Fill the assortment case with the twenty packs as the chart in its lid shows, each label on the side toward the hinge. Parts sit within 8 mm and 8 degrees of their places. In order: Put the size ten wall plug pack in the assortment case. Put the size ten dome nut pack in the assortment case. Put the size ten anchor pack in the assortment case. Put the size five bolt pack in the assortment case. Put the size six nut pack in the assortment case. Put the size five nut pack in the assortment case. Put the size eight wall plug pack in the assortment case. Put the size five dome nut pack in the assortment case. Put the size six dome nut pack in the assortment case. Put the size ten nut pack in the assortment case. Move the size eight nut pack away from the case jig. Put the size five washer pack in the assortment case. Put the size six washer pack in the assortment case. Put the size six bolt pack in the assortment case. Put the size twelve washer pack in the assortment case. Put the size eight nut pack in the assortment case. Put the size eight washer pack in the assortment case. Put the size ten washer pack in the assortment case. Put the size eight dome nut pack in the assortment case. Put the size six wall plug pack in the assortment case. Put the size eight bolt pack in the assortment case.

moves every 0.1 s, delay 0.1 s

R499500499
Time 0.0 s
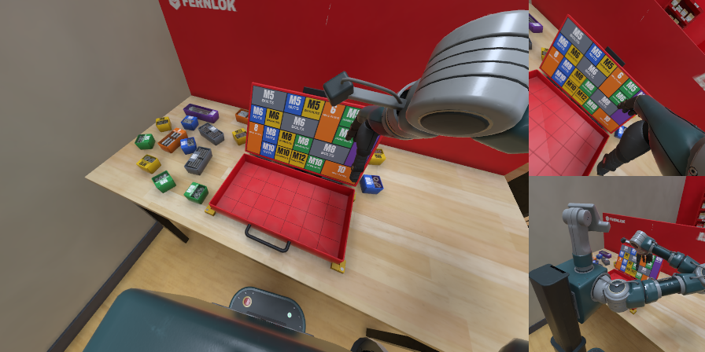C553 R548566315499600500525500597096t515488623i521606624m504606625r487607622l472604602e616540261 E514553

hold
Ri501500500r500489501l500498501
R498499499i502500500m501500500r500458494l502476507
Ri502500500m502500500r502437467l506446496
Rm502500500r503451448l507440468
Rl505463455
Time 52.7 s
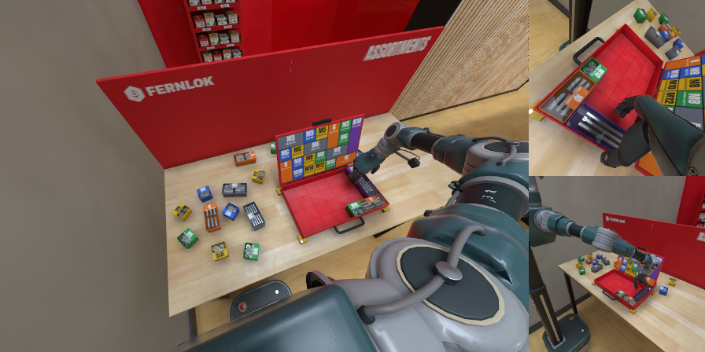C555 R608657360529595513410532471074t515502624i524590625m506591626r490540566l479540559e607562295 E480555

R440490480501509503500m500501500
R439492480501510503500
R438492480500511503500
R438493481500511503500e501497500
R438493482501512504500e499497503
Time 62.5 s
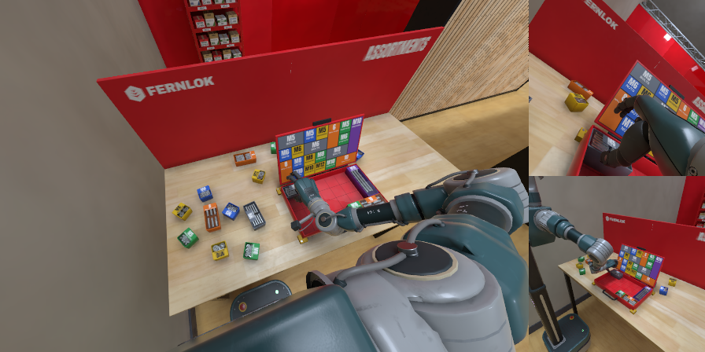C555 R529655344480580556472441575074t515502624i524591626m506591626r490540566l479539559e607577292 E480555

R447498479493498497500e476524517
R447500484492498497500e471525519
R446501488492498496500e466525521
R445501492491498496500e460524523
R444502496491498496500e456521523
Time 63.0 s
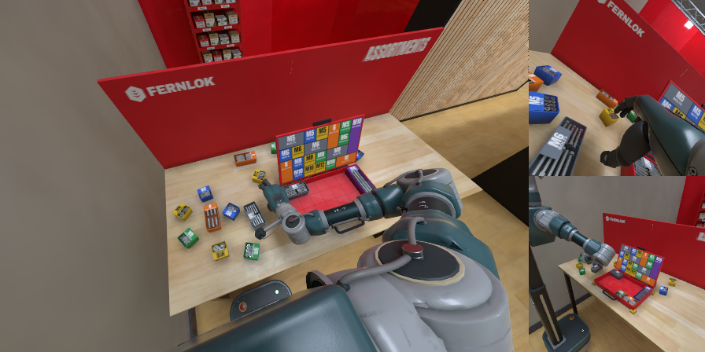C555 R501655333483588543466453582074t515502624i524591626m506591626r490540566l478539560e592590302 E480555

R444502500490498496500e453516523
R445502505490498495500e451511522
R445502510490498495500e450507521
R446502513490498495500e449503519
R447502515489499495500e449499517
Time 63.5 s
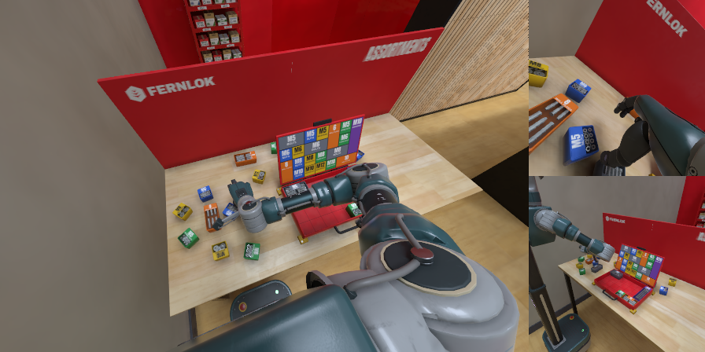C555 R472657335489596526460472588074t515502624i524591626m506591626r490540566l478539560e566599313 E480555

R447503517489499495500e447497514
R444505520489498495500e443495511
R444507522489498495500e441494507
R458506516492499496500e454494503
R476504509495499498500
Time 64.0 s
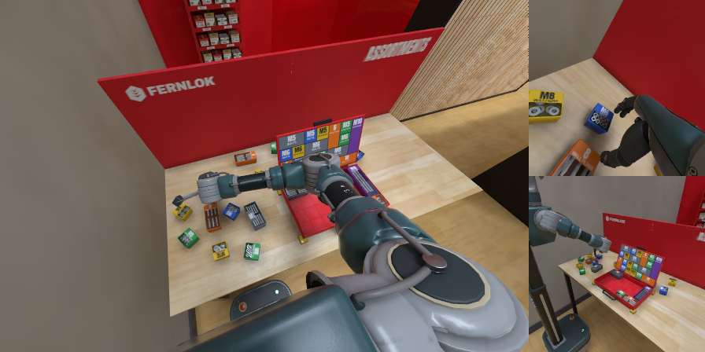C555 R443660344499600505457495590074t515502624i524591626m506591626r490540566l478539560e537597320 E480555

R491501503
R499500501500500500500
hold
hold
R499511500t500503500i500498500m500497500
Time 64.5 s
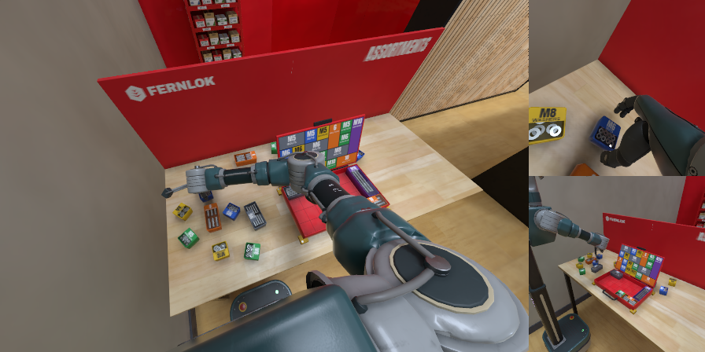C555 R437661347501600500456500590074t515502624i524591626m506591626r490540566l478539560e529596320 E480555

R500521501t500509500i500492500m500492500
R501520500t500512500i500488500m500488500
R500511499t500512500i500489500m500488500
R500505499t500511500i500488500m500488500
Rt500499500i499500500m500500499
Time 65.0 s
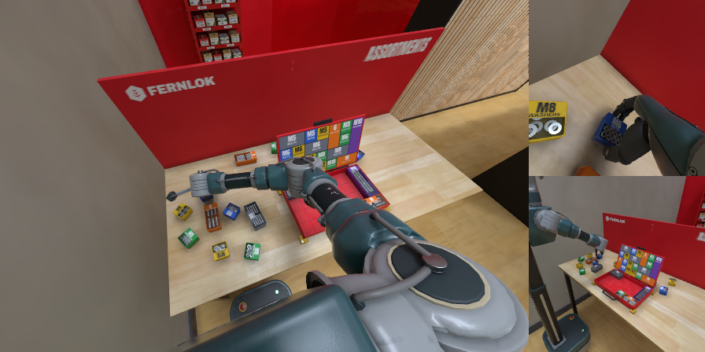C555 R437668347501600500456500590052t515513624i524580626m506580626r490540566l478539560e529599318 E480555

R500501498t500506499i499498499m500498498r500500498l501500499
Rt501515498i499495499m500495498r500500497l501500497
Rt501518498i500492499m500492499
Rm500492499r500500497l501501497
Rt501519497i499489499m500489498r500500497
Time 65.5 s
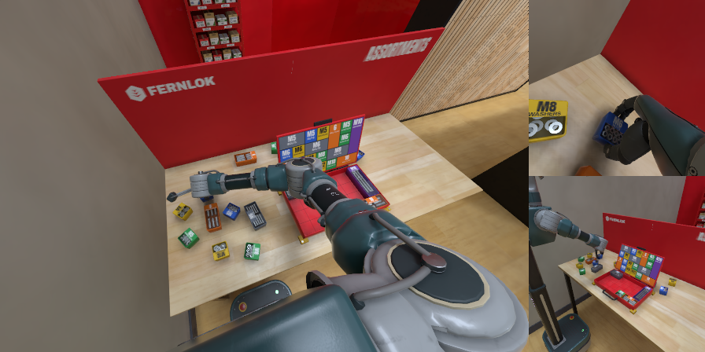C555 R437669347501600500456500590049t515515624i524579625m506579625r490540564l479539557e529599318 E480555

R499498499l501501498
R500486499501500500500r500500497l500500498
R503471498l500500498
R515461496503501501500e520484512
R530460494504502502500m499490498r500501497l500501498
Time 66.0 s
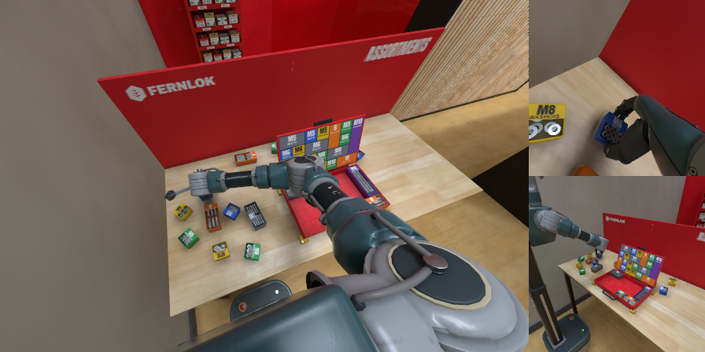C555 R438663347500600501456499590048t515515624i524578626m507578625r490540560l479540554e531597319 E480555

R545472492504502502500
R554487490504502501500
R558497489504502501500r500501499l500501499e556496494
R557499489504502502500e557493490
R557500489504501502500e557491486
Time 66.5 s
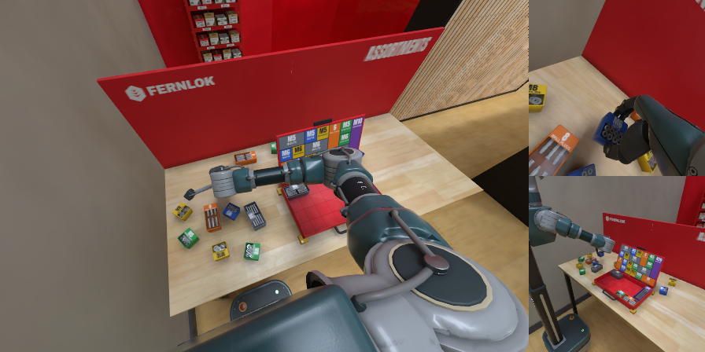C555 R461651344497600509459491591048t516515624i523578626m506578625r490541557l478541552e555593321 E480555

R557500488504501501500r500501499e556491481
R557500488505502501500e555488478
R557499488505502502500e554484474
R557499489504502502500e553480471
R558500489504502501500e550476468
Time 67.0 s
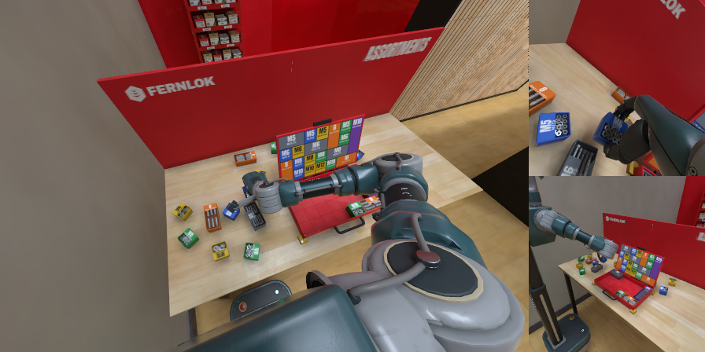C555 R492651338494598518462481591048t515515624i523578626m506578625r490542556l478542551e584587310 E480555

R557500489504502501500e547472466
R557500489504502502500e542469464
R557500489505502502500e537466464
R555501489505502501500
R544503491503501501500
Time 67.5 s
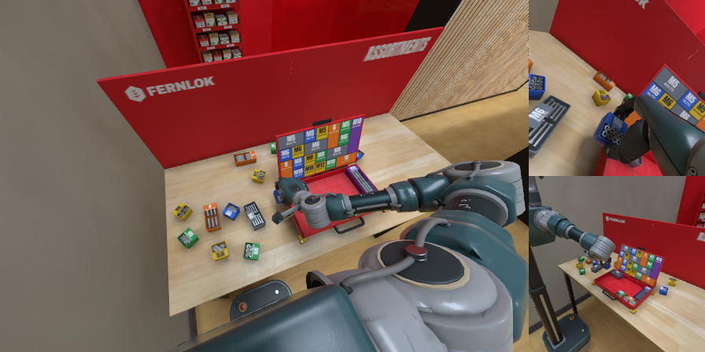C555 R523651334491596526466473590048t516515624i523578626m506578625r490543556l478542551e608572292 E480555

R531504494502501501500
R516503496
hold
hold
hold
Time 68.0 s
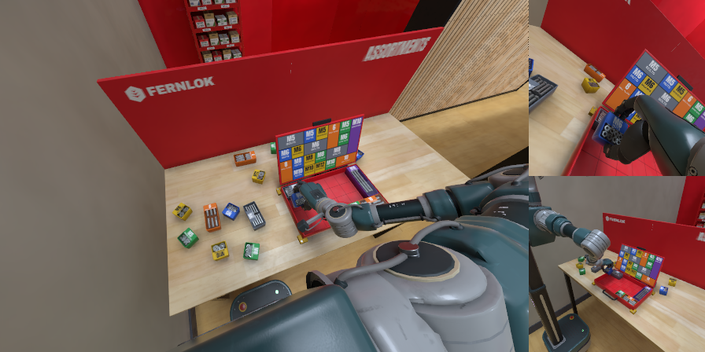C555 R537653331490595530468469589048t515515624i523578626m506578625r490543556l478542551e614564284 E480555

hold
R500499500
hold
R500499500
hold
Rt500519497
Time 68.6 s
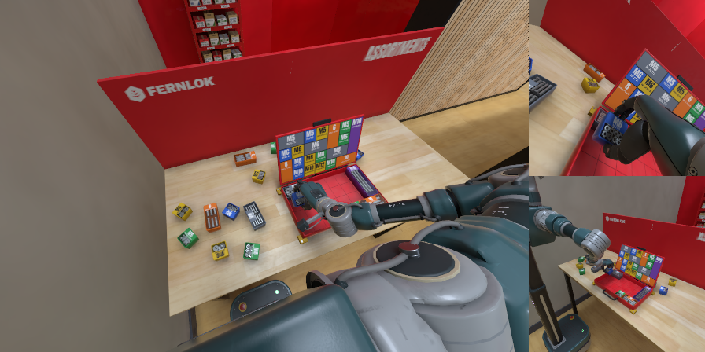C555 R537653331491595529468469590048t515515624i523578626m506578625r490543556l478542551e614564284 E480555

hold
R499500498
R500507498
R500514497501500499500
R499520498
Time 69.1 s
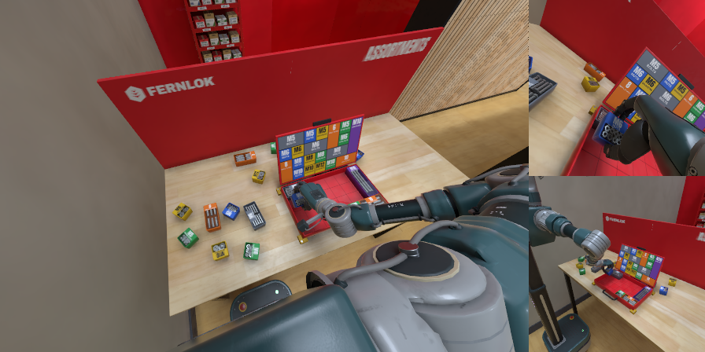C555 R538655331491595530468469590048t515515624i523578626m506578625r490543556l478542551e614564285 E480555

R498522499
R496519501
R495514501
R496509500
R498505500
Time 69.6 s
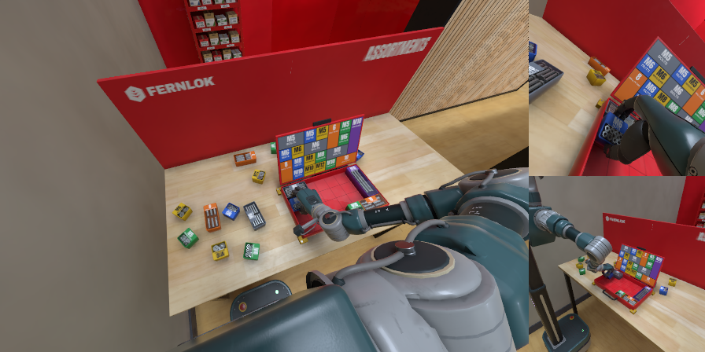C555 R536665332491595530468469589048t515515624i523578626m506578625r490543556l478542551e610572288 E480555

hold
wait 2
R499499500t500510499i500495499m500495499
R499499501t500501500i500499500m500499500
R498498501t500499500i500501500m500501500
R498498502t500499500i500502500m500502500
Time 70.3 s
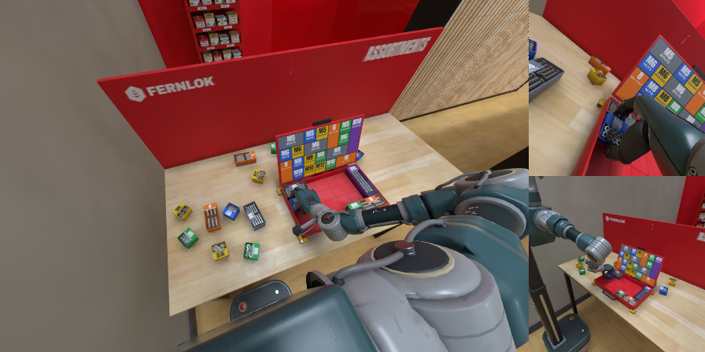C555 R536666332492595530468469589050t515513625i524578625m506578625r490543556l478542551e610573288 E480555

R497498504t500499500i500503500m500503500
R497498506t500498500i500503500m500503500
R496498506t500493500i500508500m500508500r500500503l501498502
R496499507t500489500i500511500m500511500r500499504l501497503
R497499506t500491500r500497504l500498505
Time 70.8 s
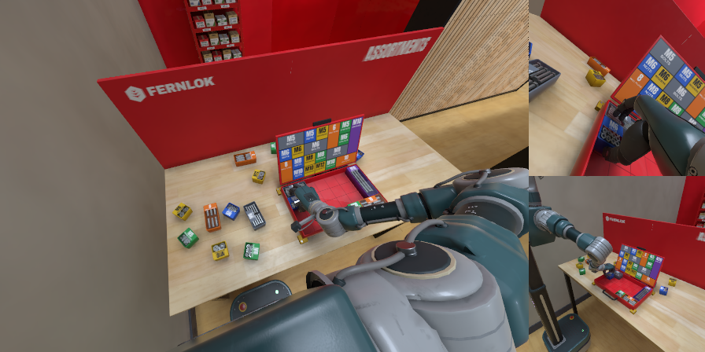C555 R535665335491595530468469589060t515508625i524583626m506583626r490542557l478541552e609574289 E480555

R498499504t501494500i500504500r500499505
R498498502t501497499m500501500r500499505l500499503
R499497500t500499499r500500504l501500502
R500491497t500501500l501500502
R498486495500499501500t500503500r500500502
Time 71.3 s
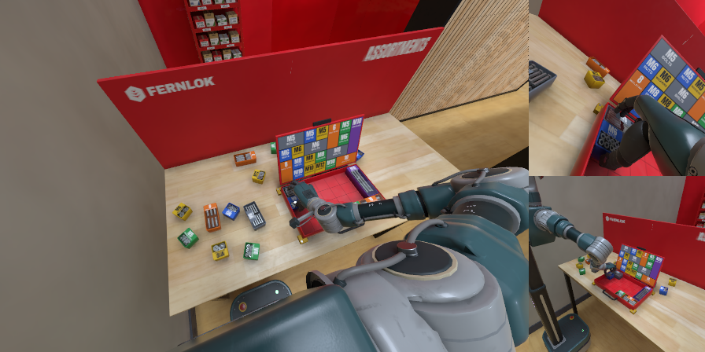C555 R534665338491595530468469589079t515498624i524592626m506592626r490540565l478538557e609574290 E480555

R487485494498494501500t500504501l500500501
R473487494496489500500l500500501
R456492493493484500500e491503514
R443496492491481500500e481510524
R437498491490480499500e476512530
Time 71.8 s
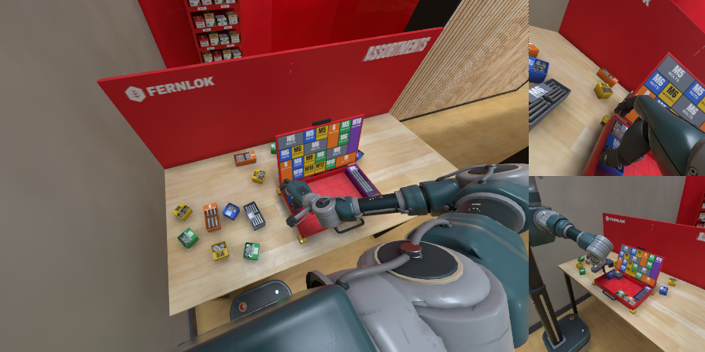C555 R523659335487596523455474585075t515502625i524592626m506592626r490540566l479539559e608572292 E480555

R437499490490480499500e469511534
R437499490491480498500
R437499490491480498500
R436499489491480497500
R439501490491481496500e440488543
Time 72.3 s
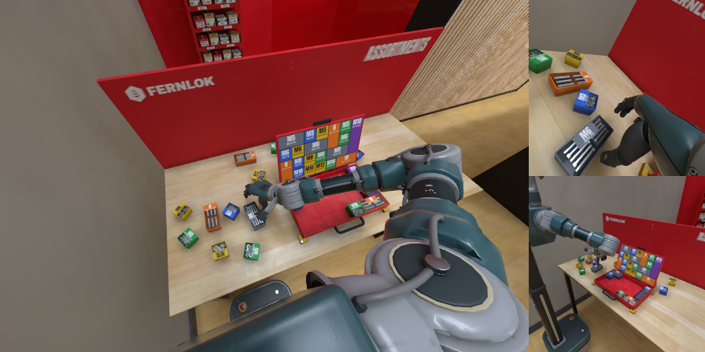C555 R490659330485599500426489567075t515502625i524592626m506592626r490540566l479539559e589578311 E480555

R451505492493484496500
R467507495495489497500
R484505496497494499500
hold
R500500498
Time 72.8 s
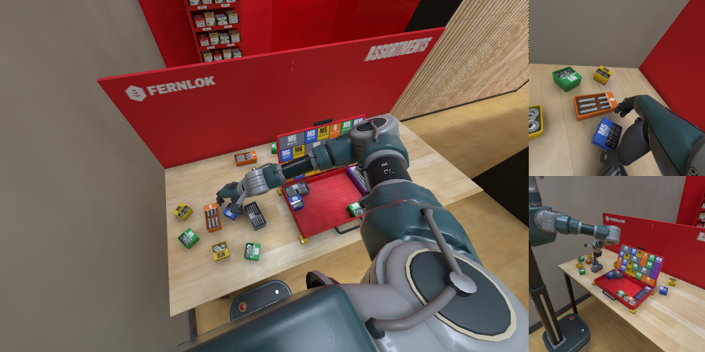C555 R468661326492599485412500547075t515502625i524592626m506592626r490540566l479539559e566573325 E480555

hold
hold
hold
hold
R499500498
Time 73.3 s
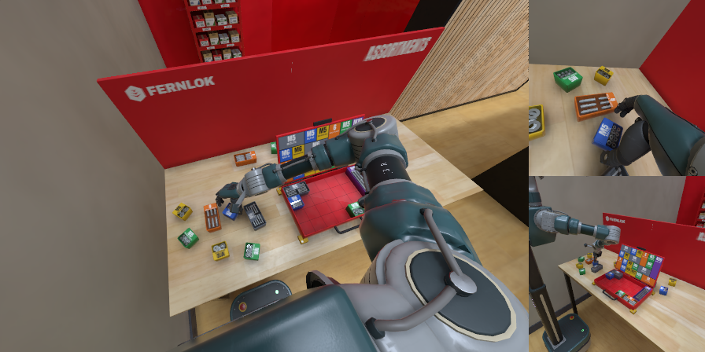C555 R468661326492599485412500547075t515502625i524592626m506592626r490540566l479539559e565573326 E480555

hold
hold
hold
R499512499t500504500i500496500m500495500
R499522500t500509500i500490500m500489500
R500520499t500510500i500489500m500488500
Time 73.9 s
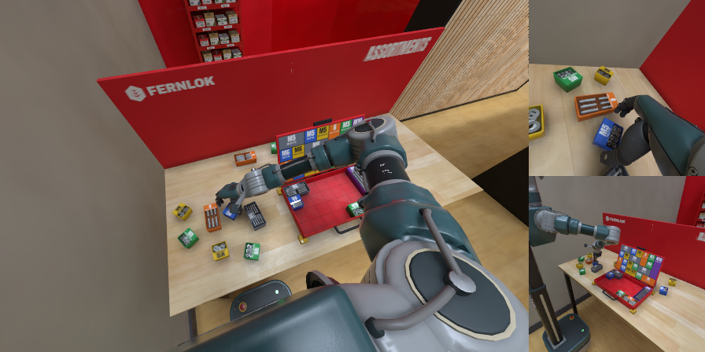C555 R467663326492599485412500547073t515503625i524591626m506591626r490540566l479539559e565575325 E480555

R499511499t500510500i500489500m500488500
R499505499t500509500i500488500m500488500
Rt499504500i500489500m500500499
Rt500505499i500499499m500498498r500500499
Rt501514498i499498499m500495498r500500497l501501498
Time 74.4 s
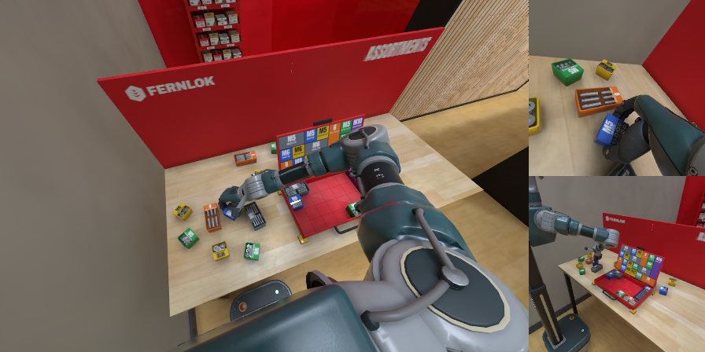C555 R467669326492599485412500547050t515512625i524576626m506577626r490540566l479539559e563579325 E480555

Rt501520497i499494498m500492498
Rt501518498r500500497l501500497
Rt501519497i499489498m500489498r500500497l500500497
Ri499489499r500500497
Rr500500497l500500498
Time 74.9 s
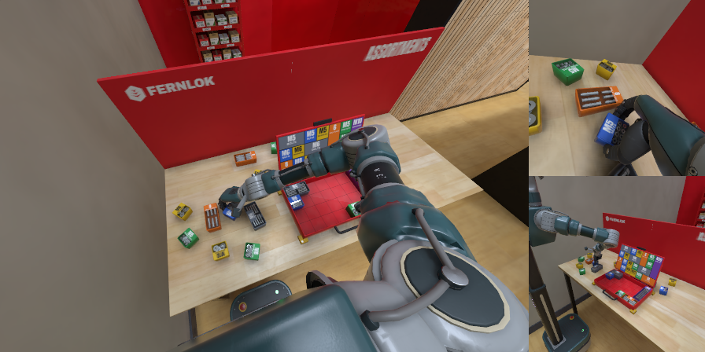C555 R467669326492599485412500547048t516514624i524577625m507577625r490540562l479539555e564579325 E480555

R500498499i499490499r500500497l500501498
R500486498500503499500
R500469498500507499500t501520497r500501498l500501498e507485502
R499453499499517498500e511484501
R502446500498527497500e512486500
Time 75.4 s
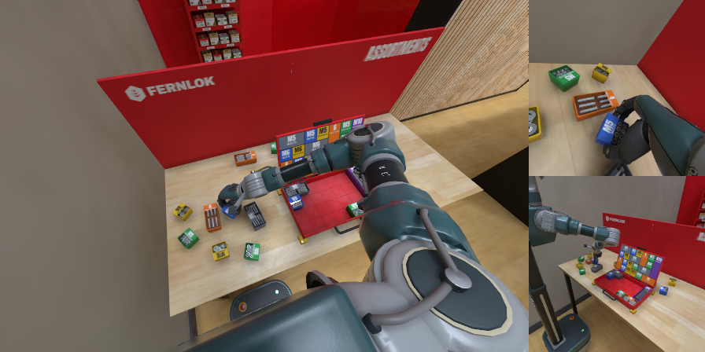C555 R468660326492599486416501554048t516514624i524577626m507576625r491540558l479540552e565577325 E480555

R517453504497531497500r499501498l500501499
R535466511497532497500
R549482515496532497500
R555494517496532498500r500502499e537493481
R556500518496532498500e535492480
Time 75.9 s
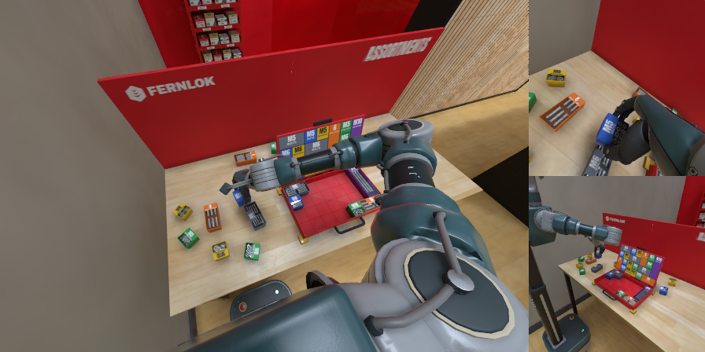C555 R484642331488598485459509591048t516514624i524577626m507576625r490542556l478542551e578571321 E480555

R556500519496532498500e532492479
R556499518495533499500e532491477
R557500518495532499500e531491476
R557500518496532500500e528490476
R557500517496532500500e525488477
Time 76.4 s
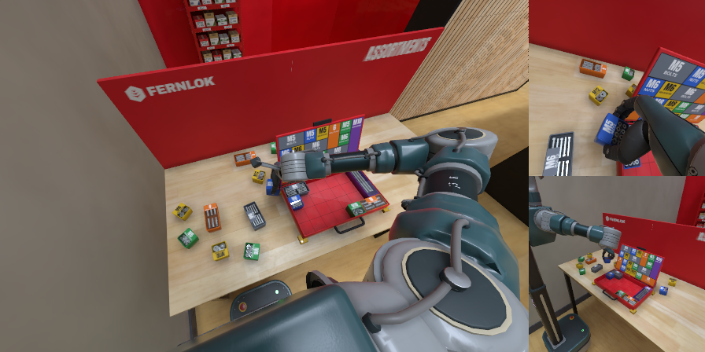C555 R514642342480597487517517597048t516514624i524577626m507576625r490543556l478542551e595567309 E480555

R557499518496532501500
R557499518496532501500
R557499517497532502500
R556500517497532502500
R553508515497532503500
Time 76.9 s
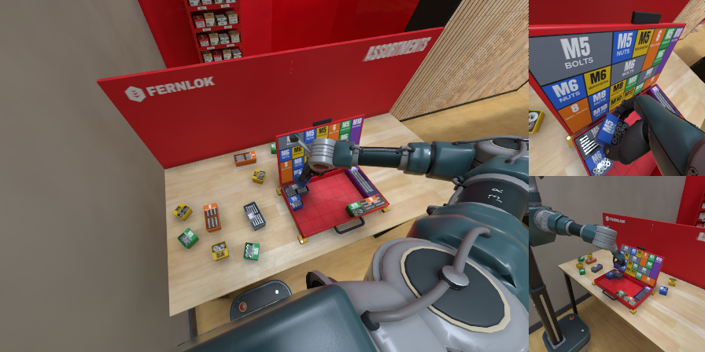C555 R545642352470595495568525570048t516514624i524577626m507576625r490543556l478542551e607561297 E480555

R546516513498531503500
R528523508499525502500
R510525502499518501500
R500517499500509501500
R499505498500503500500
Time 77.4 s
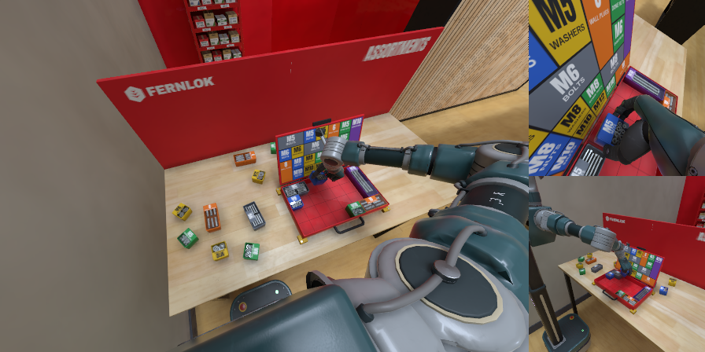C555 R561653357466594506590530532048t516514624i524577626m507577625r490543556l478542551e608562295 E480555

hold
hold
hold
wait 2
R500498499
hold
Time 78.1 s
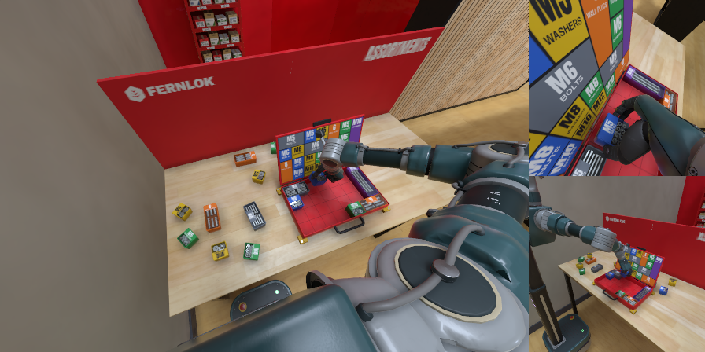C555 R561653357466594507590530531048t516514624i524577626m507576625r490543556l478542551e608563295 E480555

hold
hold
R499507498
R499515497501500500500
R499521498e495506506
R498522499e493507508
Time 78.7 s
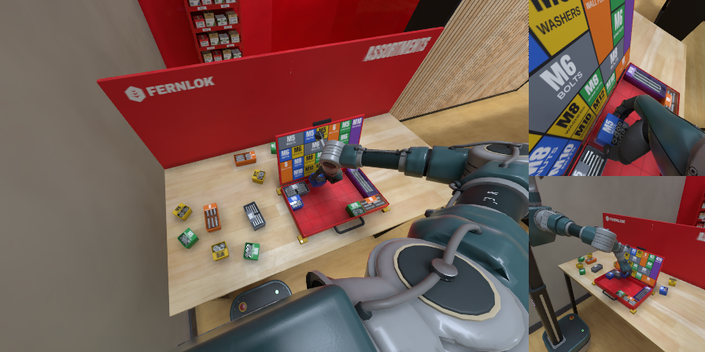C555 R561656357466594507590530532048t516514624i524577626m507576625r490543556l478542551e607564296 E480555

R497518500e493506508
R496514500
R496508500t502520497m499490498
R498505499
R499501499
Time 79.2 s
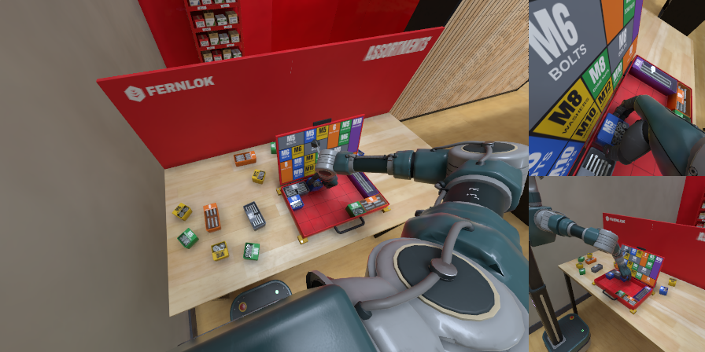C555 R559665357466594507590530532048t516514624i524577626m506577625r490543556l478542551e604567299 E480555

hold
hold
Rt501510499i500495499m500495499
R498499498t501500500i500499500m500499500
R497499498t500499500i500501500m500501500
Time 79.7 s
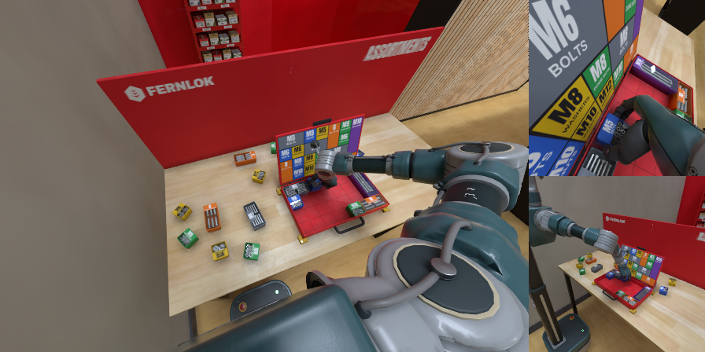C555 R559666357466594507590530532049t516513624i524577626m506577625r490543556l478542551e603567300 E480555

R496498498t500499500i500502500m500502500
R493498497t499498500i500502500m500502500
R491498496t499496500i500502500m500502500
R491498495t499492500i500508500m500509500r500498504l500499501
R491499495t499490500i500512500m500512500l501498505
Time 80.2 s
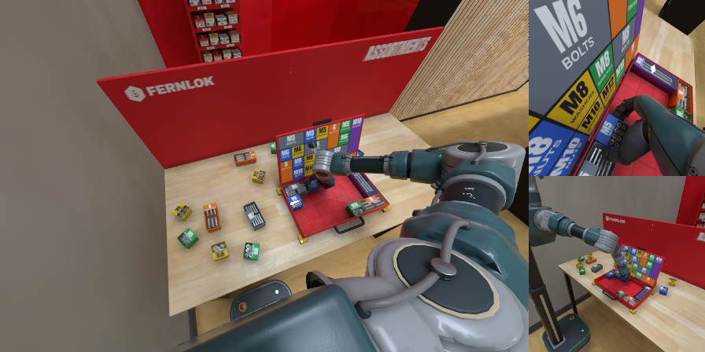C555 R557665357466594508590530532056t516509625i524581626m506581626r490543556l478542551e603568300 E480555

R492499496t499494500i500510500m500511500r500498507l500499504
R494499497m500507499l500499503
Ri500501500m500502500r500500503l500500502
R498497498i500499500m500499500r500500502
R501491499m500498500r500500502l500500502
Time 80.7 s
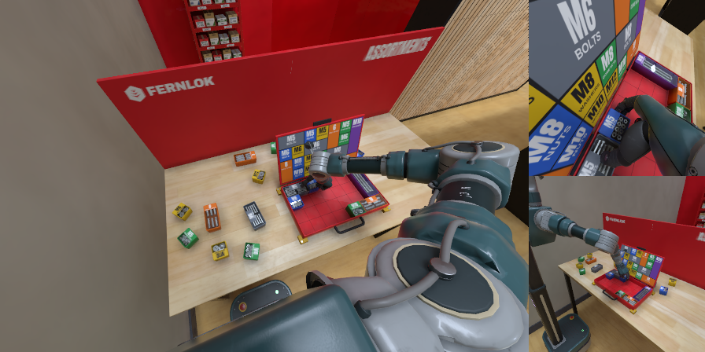C555 R554665356466594507590530532077t515502625i524593626m506594625r490541563l478540556e602568301 E480555

R501485499500499500500m500498500r500500502
R496480497500493499500i500498500m500498500l500500502
R487478495500485498500i500499500
R478479491500477498500l501500501
R473483487500471497500
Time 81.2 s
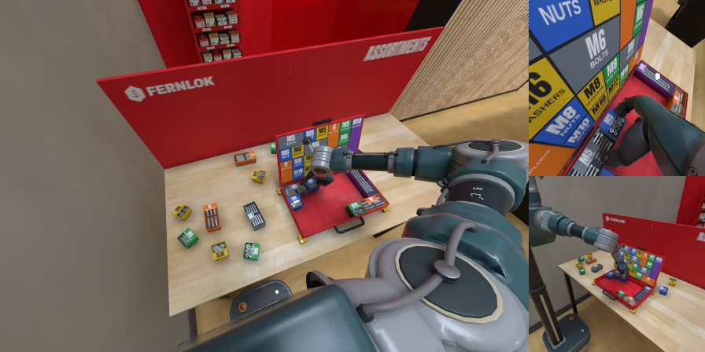C555 R550656354467594502585528545074t515502625i524591626m506591625r490541566l478540559e604566300 E480555

R470486483501468497500
R469489481501467498500
R469491479500467499500e500495501
R468493476500467499500
R467495475500467499500
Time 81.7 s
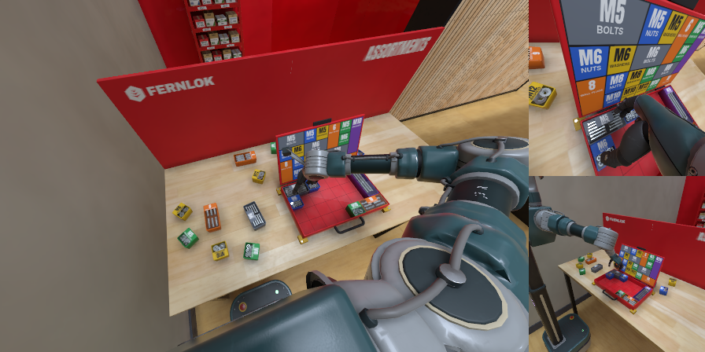C555 R535650345476596485546525585074t515502625i524591626m506591625r490541566l479540559e604564300 E480555

R465497473499468499500
R463498475500468499500
R460499479501467498500
R457501484502467498500e477505522
R453501489504468498500
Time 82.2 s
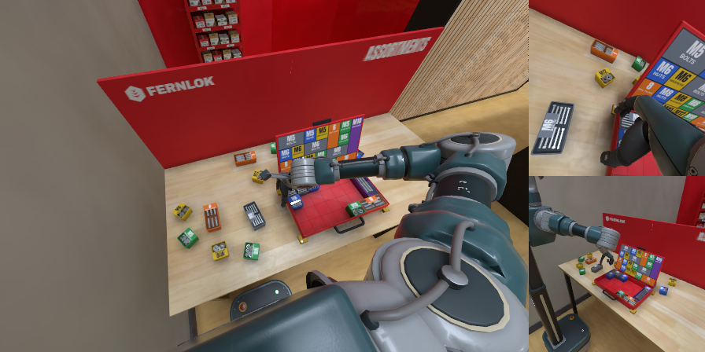C555 R516649333492596475489524596074t515502625i524591626m506591625r490541566l479540559e600566305 E480555

R451502494505468499500
R449503496505468499500
R449503498506468500500
R450504497505468502500e464503521
R453505495503468502500e464498520
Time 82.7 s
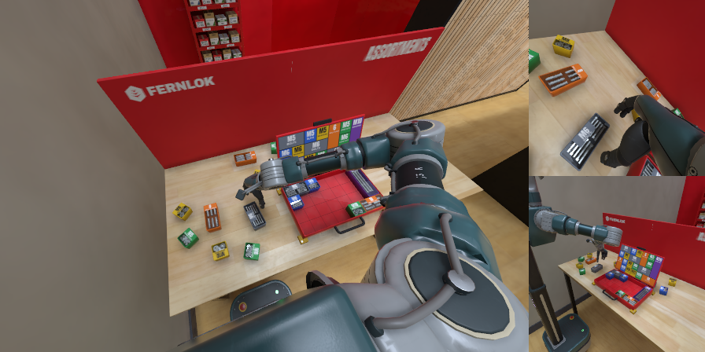C555 R490651331507598483436517575074t515502625i524591626m506591625r490541566l479540559e582570319 E480555

R455505493502468502500e464496518
R457505489500468503500e462494516
R459506486499467503500e460492515
R461507484500467503500e458492513
R463509483501468504500e457494510
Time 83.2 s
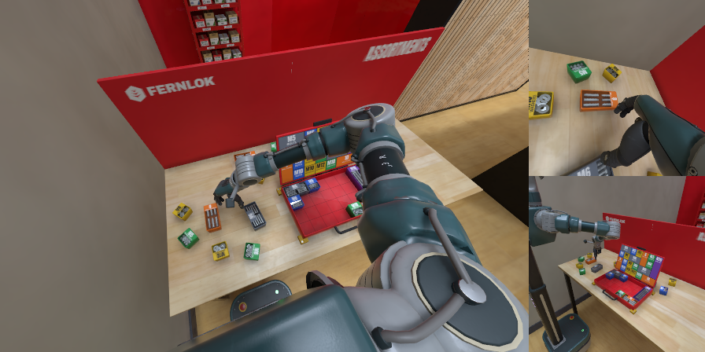C555 R467655326511599490404513525074t515502625i524591626m506591625r490541566l479540559e561567328 E480555

R464510483503469506500e461500506
R467511485504470508500e467509502
R474511487504475508500
R482508491503483507500
R491504495502491505500
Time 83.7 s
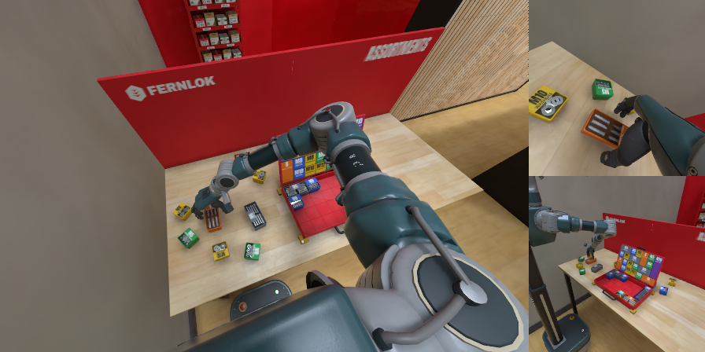C555 R450660320503600500403503475074t515502625i524591626m506591625r490541566l479540559e542569331 E480555

R497501498
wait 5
R500500498
hold
R500500498
hold
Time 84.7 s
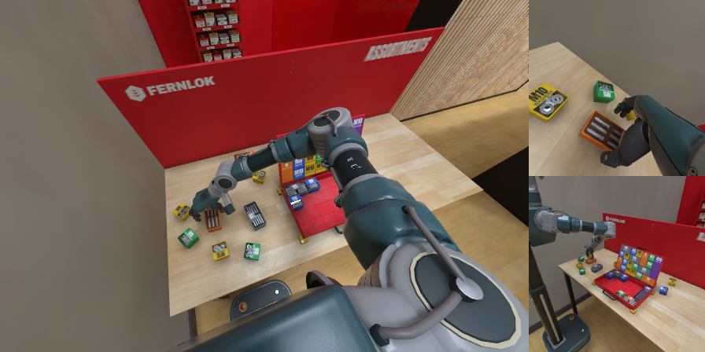C555 R449661319500600501404500470074t515502625i524591626m506591625r490541566l479540559e542572330 E480555

hold
R499510500t500505500i500495500m500495500
R499519501500500499500t500510500i500490500m500489500
R499518500t500511500i500489500m500488500
R499511499t500510500i500489500m500488500
Rt500510500i500488500m500488500
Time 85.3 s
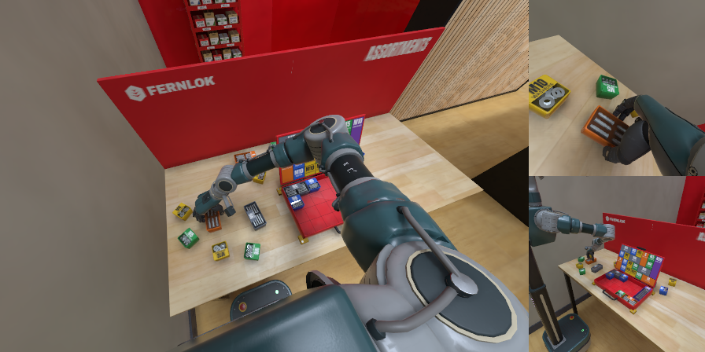C555 R449667320501600501404501470053t515512625i524580626m506580626r490541566l479540559e540576329 E480555

Rt500499500i500499500m500499500
Rt501507499i499499499m500499499r500500499l500500499
Rt501516498i499496499m500496498r500500497l500500497
Rt502520497i499493498m500492497
Rt501517498i499492499r500500497l501500498
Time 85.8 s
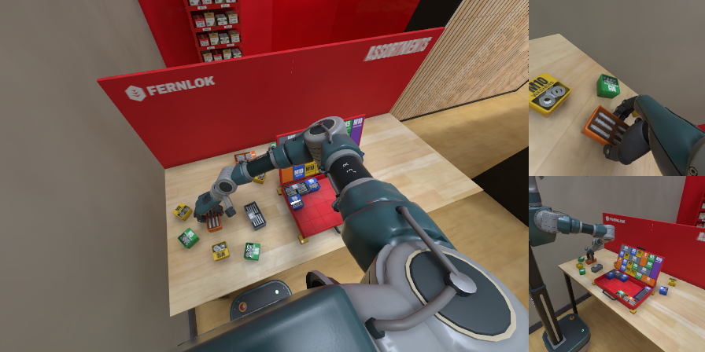C555 R449668320501600501404501470049t515514624i524578625m506578625r490541564l479540557e540577329 E480555

Rt501519497i499489499m500489498r500500497l501501498
R500497498l501501498
R500484498r500500497l500500498e503489503
R504470499500500501500t501520497l500500498e510480505
R518461498499499503500r500501497l500500498e529476504
